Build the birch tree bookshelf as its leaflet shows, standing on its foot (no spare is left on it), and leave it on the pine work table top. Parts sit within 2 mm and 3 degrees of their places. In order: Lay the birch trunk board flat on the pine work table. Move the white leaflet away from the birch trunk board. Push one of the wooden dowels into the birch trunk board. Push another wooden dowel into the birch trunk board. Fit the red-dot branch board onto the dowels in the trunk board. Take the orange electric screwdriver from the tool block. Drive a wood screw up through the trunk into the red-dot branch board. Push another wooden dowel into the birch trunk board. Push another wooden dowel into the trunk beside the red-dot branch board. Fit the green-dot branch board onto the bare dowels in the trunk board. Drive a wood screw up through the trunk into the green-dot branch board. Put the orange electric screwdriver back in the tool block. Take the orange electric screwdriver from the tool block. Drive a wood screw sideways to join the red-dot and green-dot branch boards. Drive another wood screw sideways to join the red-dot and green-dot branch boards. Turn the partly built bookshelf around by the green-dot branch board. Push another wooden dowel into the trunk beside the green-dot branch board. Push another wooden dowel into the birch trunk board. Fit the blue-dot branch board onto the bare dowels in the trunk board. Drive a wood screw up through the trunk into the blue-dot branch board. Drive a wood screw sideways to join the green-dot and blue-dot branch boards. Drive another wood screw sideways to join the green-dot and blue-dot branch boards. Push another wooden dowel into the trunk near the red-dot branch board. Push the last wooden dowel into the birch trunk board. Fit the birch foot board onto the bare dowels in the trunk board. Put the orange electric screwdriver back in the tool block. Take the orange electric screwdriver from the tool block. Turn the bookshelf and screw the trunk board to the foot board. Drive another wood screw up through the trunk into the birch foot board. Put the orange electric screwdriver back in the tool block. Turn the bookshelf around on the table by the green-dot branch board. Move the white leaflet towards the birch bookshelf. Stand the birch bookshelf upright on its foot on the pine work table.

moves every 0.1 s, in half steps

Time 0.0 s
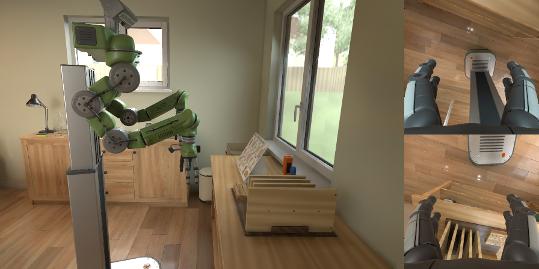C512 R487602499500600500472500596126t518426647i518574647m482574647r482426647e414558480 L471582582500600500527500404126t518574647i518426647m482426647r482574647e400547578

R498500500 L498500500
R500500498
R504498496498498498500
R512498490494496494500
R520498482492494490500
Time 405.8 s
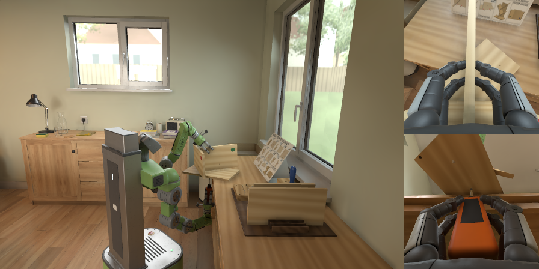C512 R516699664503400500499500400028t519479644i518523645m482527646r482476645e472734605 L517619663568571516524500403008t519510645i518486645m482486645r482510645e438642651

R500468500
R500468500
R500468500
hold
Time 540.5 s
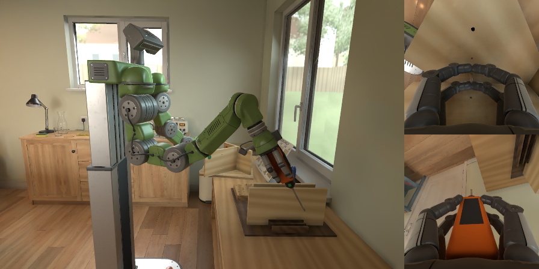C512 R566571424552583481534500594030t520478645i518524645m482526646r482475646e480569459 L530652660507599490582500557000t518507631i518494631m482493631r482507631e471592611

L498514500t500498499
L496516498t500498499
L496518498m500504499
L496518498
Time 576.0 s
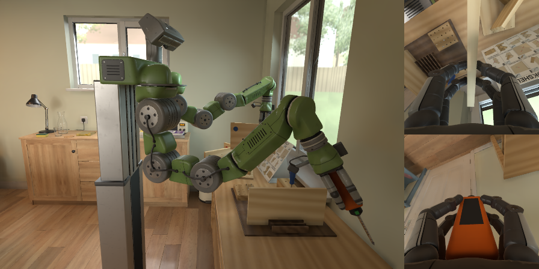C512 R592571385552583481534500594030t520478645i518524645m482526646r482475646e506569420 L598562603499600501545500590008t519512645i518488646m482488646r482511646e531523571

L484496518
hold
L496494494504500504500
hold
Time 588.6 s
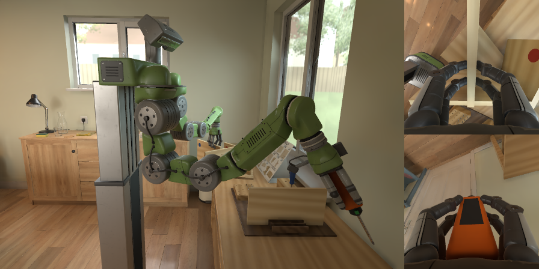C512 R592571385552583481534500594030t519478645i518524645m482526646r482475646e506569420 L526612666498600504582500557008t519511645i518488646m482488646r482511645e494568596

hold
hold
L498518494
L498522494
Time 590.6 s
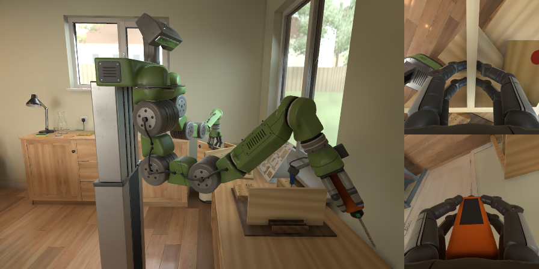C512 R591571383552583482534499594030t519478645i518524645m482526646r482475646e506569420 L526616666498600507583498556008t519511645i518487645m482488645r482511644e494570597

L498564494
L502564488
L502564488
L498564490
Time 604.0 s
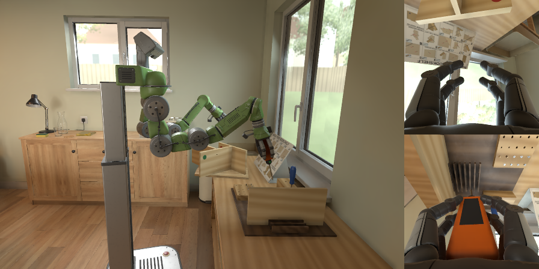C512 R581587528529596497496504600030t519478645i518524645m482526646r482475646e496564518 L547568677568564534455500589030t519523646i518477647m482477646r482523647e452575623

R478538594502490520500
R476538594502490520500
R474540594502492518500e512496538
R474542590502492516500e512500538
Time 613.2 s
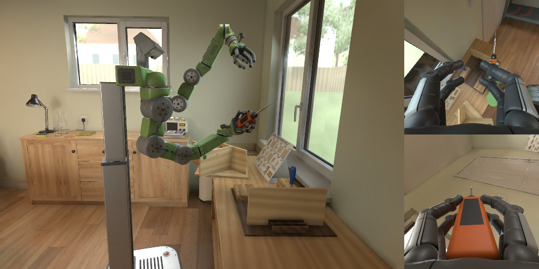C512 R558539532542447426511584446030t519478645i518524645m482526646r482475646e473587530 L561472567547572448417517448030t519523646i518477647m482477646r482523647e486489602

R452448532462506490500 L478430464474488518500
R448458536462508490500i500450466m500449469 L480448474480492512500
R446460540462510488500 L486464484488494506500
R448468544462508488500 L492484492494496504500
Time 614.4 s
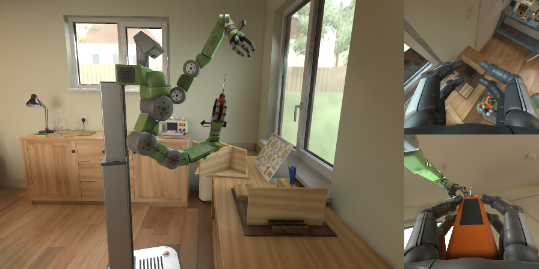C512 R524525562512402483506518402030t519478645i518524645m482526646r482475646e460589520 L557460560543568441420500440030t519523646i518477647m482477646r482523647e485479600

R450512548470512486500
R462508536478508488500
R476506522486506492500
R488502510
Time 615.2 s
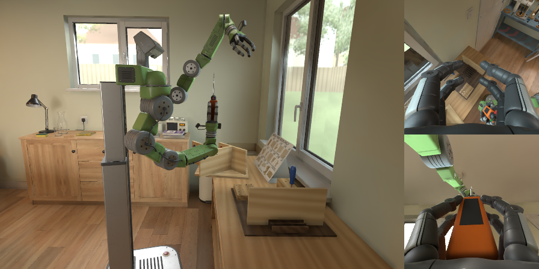C512 R516528571503400500499500400030t519478645i518523645m482526646r482475646e458589518 L558460560543568441420500440030t519523646i518477646m482477646r482523647e485479600

R496496498500500500500
Re502492502
hold
hold
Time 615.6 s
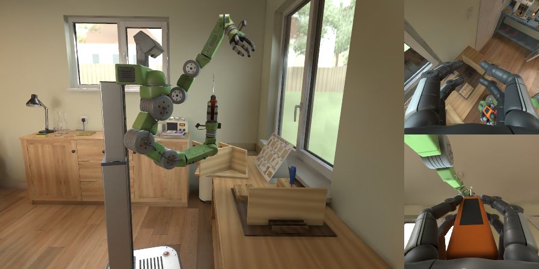C512 R515527571503400500499500400030t519478645i518523645m482526646r482475646e458588518 L557460560543568441420500440030t519523646i518477647m482477646r482523647e485479600

hold
hold
B500502500
B499507500
B498515500
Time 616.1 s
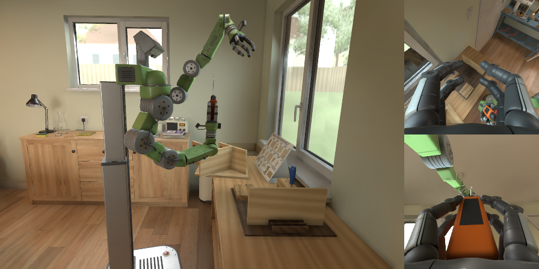C512 R515528571503400499499501400030t519478645i518523645m482526646r482475646e457588519 L557460560543569442420500440030t519523646i518477646m482477646r482523647e485479602

B497524500
B496532500
R494496512 B495540500
B494546500
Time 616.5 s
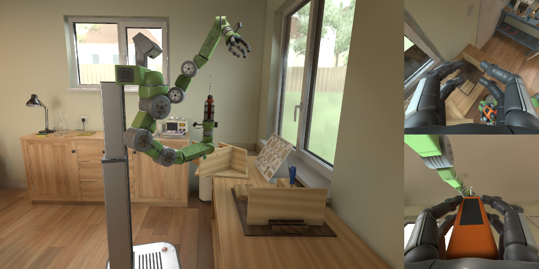C512 R511528581503400500499500400030t519478645i518523645m482526646r482475646e453588531 L553460570543569442420500440030t519523646i518477646m482477646r482523647e480479614

B493552500
B492557500
B492562500
B492565500
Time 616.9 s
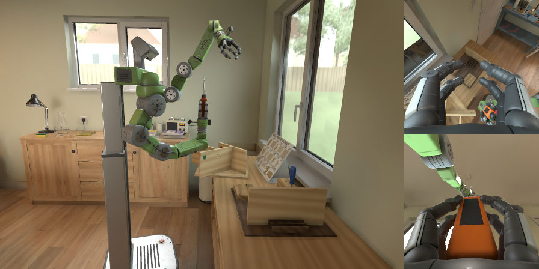C512 R503528602503400500499500400030t519478645i518523645m482526646r482475646e443588553 L545460591543569442420500440030t519523646i518477646m482477646r482523647e471479635

B491567500
B491568500
B491569500
B491569500
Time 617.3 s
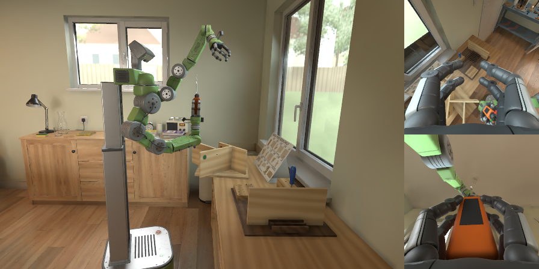C512 R491528633503400500499500400030t519478645i518523645m482526646r482475646e433588579 L532460622543568441420500440030t519523646i518477647m482477646r482523647e460479662

B491567500
B492564501
B492560501
L498500496 B492555500
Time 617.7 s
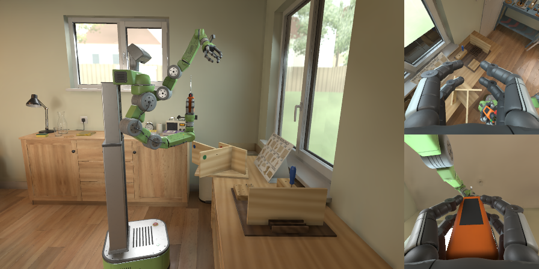C512 R481527656503400500499500400030t519478645i518523645m482526646r482475646e422588605 L523460645544568441420500440030t519523646i518477647m482477646r482523647e450479688

B493550500
B495544500
B496537500
B496529500
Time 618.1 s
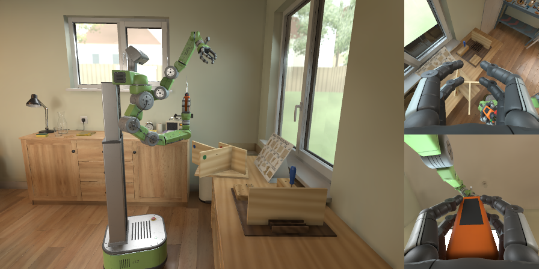C512 R473527677503400500499500400030t519478645i518523645m482526646r482475646e415588623 L514460666544568441420500440030t519523646i518477647m482477646r482523647e443479706

B497521500
B498513500
hold
hold
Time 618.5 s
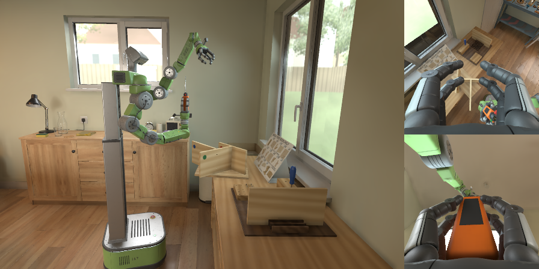C512 R470528683503400500499500400030t519478645i518523645m482526646r482475646e413588629 L512460672544568441420500440030t519523646i518477646m482477646r482523647e440479711

hold
hold
hold
hold
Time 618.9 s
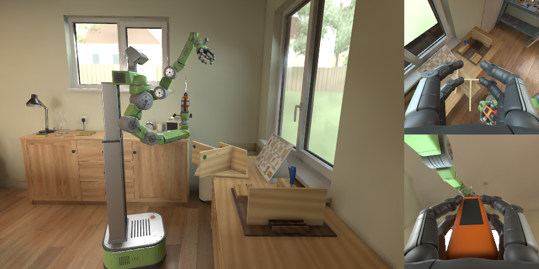C512 R471528681503400500499500400030t519478645i518523645m482526646r482475646e413588628 L513460671543569442420500440030t519523646i518477647m482477646r482523647e440479711

hold
hold
hold
hold
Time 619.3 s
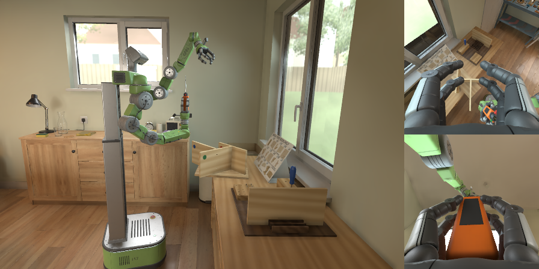C512 R471528682503400500499500400030t519478645i518523645m482526646r482475646e413588629 L512460671544568441420500440030t519523646i518477646m482477646r482523647e440479711

R498500500 L496502500
R496506500e502508502 L496506500e502508500
R496514500e502518500 L496516502e502516500
R498522500e502526502 L496524500e502526500
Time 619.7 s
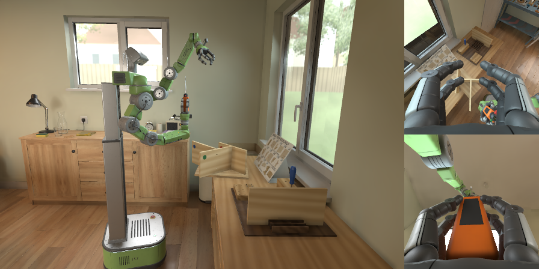C512 R470530682503400500499500400030t519478645i518523645m482526646r482475646e413590628 L512461671544568441420500440030t519523646i518477647m482477646r482523647e440481711

R498530500e502532502 L496534500e502534500
R498538500e502538502 L496540500e502542500
R498546500e502544502 L496548500e502550500
R496548500e502546502 L496550500e502552500
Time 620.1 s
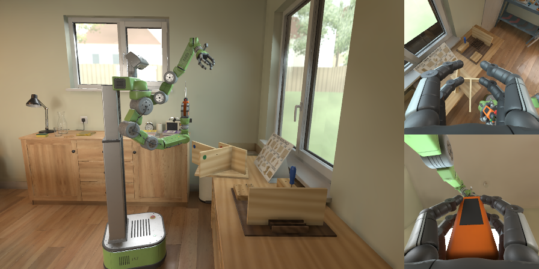C512 R471538682503400500499500400030t519478645i518523645m482526646r482475646e413598629 L512470671544568441420500440030t519523646i518477647m482477646r482523647e440490711

R496548500e502548502 L496552500e502554500
R496542500e502548502 L496546500e502548500
R498542500i500451467e502546502 L496544500e502546500
R498542500e502544502 L496542500e502544500
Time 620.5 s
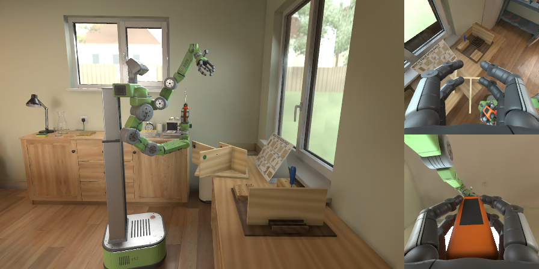C512 R471547682503400500499500400030t519478645i518523645m482526646r482475646e413608629 L513479671544568441420500440030t519523646i518477647m482477646r482523647e440500711

R496542500e502544502 L496544500e502546500
R496542500e502544502 L496544500e500544500
R496540500e502544502 L496542500e500542502
R498540500e502544502 L496542500e502544500
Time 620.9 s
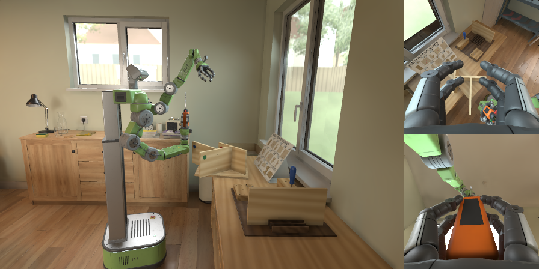C512 R471558682503400500499500400030t519478645i518524645m482526646r482475646e413617629 L513490671543568441420500440030t519523646i518477646m482477646r482523647e440510711

R498540500e502544502 L496544500e502546500
R498540500e502544502 L496542500e502544500
R498538500e502542500 L496538500e502540502
R496540500e502542500 L496540500e502542502
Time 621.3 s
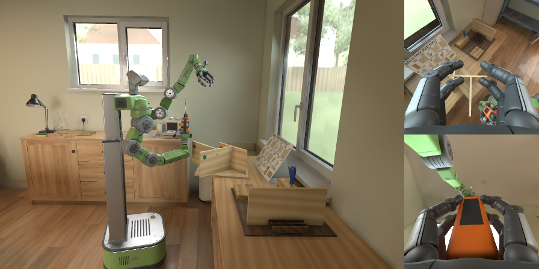C512 R471567682503400500499500400030t519478645i518524645m482526646r482475646e413627629 L512499671544568441420500440030t519523646i518477647m482477646r482523647e440519711

R496538500e502542500 L496542500e502542502
R498540500e502542502 L496542500e502544502
R498536500e502542502 L496540500e502540502
R498538500e502542500 L496540500e502542502
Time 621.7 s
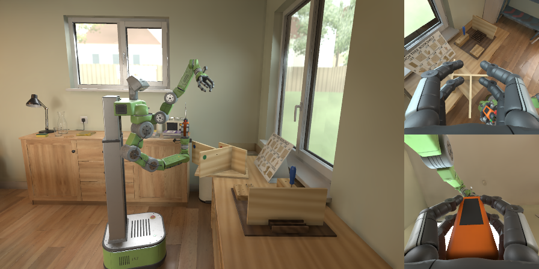C512 R471576682503400500499500400030t519478645i518524645m482526646r482475646e413636629 L512508671543568441420500440030t519523646i518477646m482477646r482523647e440528711

R498538500e502542500 L496540500e502542502
R498540500e502542500 L496542500e502542502
R498540500e502542500 L498542500e502544502
R498538500e500540500 L498540500e502540502
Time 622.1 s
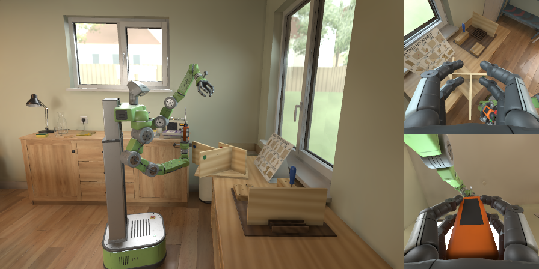C512 R471585682503400500499500400030t519478645i518524645m482526646r482475646e413645629 L512517671543568441420500440030t519523646i518477647m482477646r482523647e440537711

R498538500e502540500 L496538502e502540502
R496538500e500540500 L496538500e502540502
R496536500e500540500 L496538500e502540500
R498536500e502540502 L496540500e502540500
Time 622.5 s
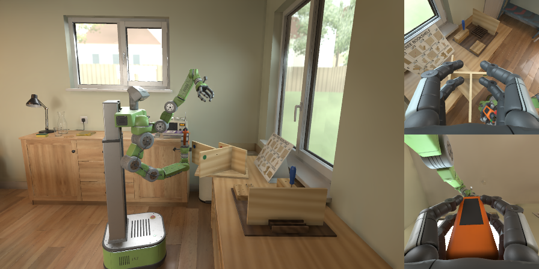C512 R470594682503400500499500400030t519478645i518524645m482526646r482475646e413653629 L512526671543568441420500440030t519523646i518477647m482477646r482523647e440546711

R498534500e502538502 L496536500e500536500
R498528500e502536500 L498530500e500530500
R498518500e502530502 L496518500e500522502
R498510500e502518502 L496512500e500514502
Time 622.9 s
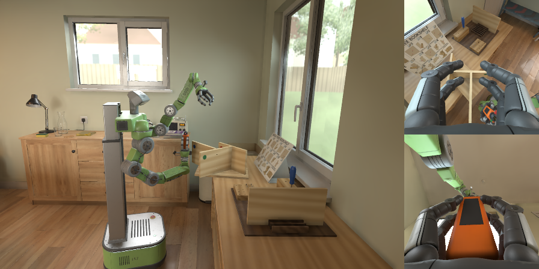C512 R471600682503400500499500400030t519478645i518524645m482526646r482475646e413661629 L512532671543568441420500440030t519523646i518477647m482477646r482523647e440552711

hold
hold
hold
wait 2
R498504500e502506502 L498506500e502508502
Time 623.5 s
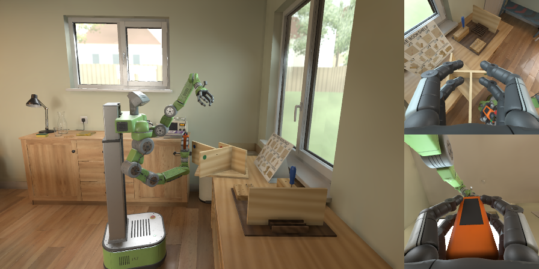C512 R471601682503400500499500400030t519478645i518524645m482526646r482475646e413662629 L512533671544568441420500440030t519523646i518477647m482477646r482523647e440552711

R498512500e502514502 L498514500e502516502
R498520500e502522502 L498522500e502526502
R498528500e500526500 L496530500e502532500
R498536500e500532500 L496538500e502542500
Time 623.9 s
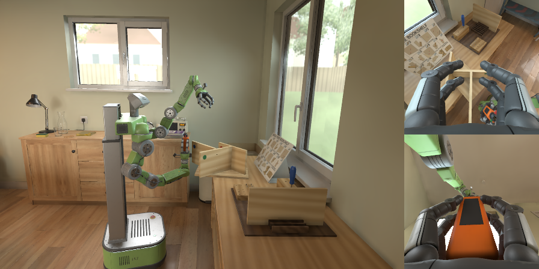C512 R471605682503400500499500400030t519478645i518524645m482526646r482475646e413666629 L512537671544568441420500440030t519523646i518477646m482477646r482523647e440557711

R498540500e500536500 L496542500e502544500
R498538500e500538500 L498540500e502542500
R498534500e502538500 L496536500e502538500
R496532500e502538502 L496534500e502536500
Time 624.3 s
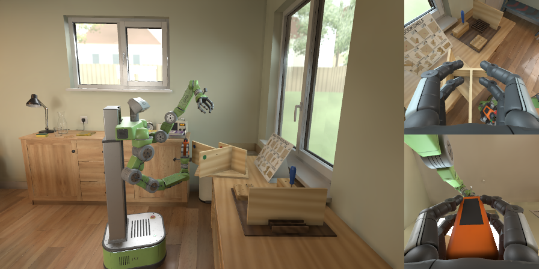C512 R471614682503400500499500400030t519478645i518524645m482526646r482475646e413674629 L512546671543568441420500440030t519523646i518477646m482477646r482523647e440566711

R496536500e500538500 L496536500e502538500
R498536500e500538500 L498536500e500538500
R500536500e502538502 L498538500e502540500
R498534500e502538502 L496538500e502540500
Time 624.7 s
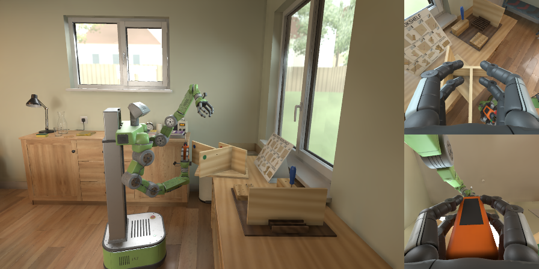C512 R470621682503400500499500400030t519478645i518524645m482526646r482475646e413682629 L512553671544568441420500440030t519523646i518477647m482477646r482523647e441574711

R498534500e500538500 L496538500e500540500
R498534500e500538500 L496536500e500536500
R498536500e500538500 L496536500e502538500
R498536500e500538500 L498538500e502540500
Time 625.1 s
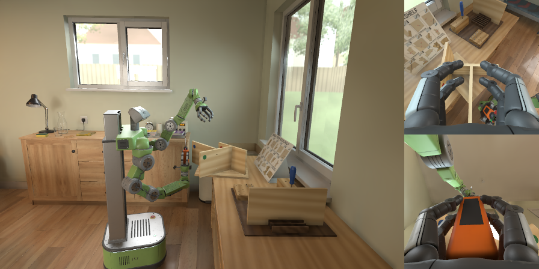C512 R470630682503400500499500400030t519478645i518524645m482526646r482475646e413690629 L512562671544568441420500440030t519523646i518477647m482477646r482523647e440582711

R498536500e500538500 L498538500e502540500
R498536500e500538500 L498538500e502538502
R498536500e502538500 L496538500e502540502
R498536500e502538500 L496538500e500540502
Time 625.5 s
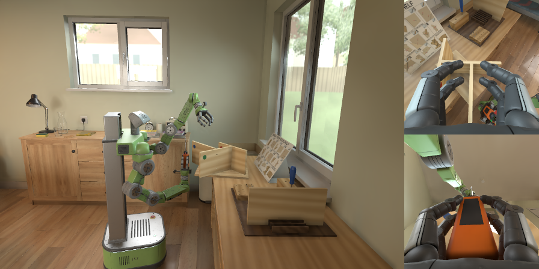C512 R470639682503400500499500400030t519478645i518524645m482526646r482475646e413698629 L512571671543568441420500440030t519523646i518477646m482477646r482523647e441591711

R498536500e500540500 L498538500e500538500
R498536500e500540500 L498538500e502538500
R498536500e502538500 L498536500e502540500
R498532500e502536500 L496532502e502536502
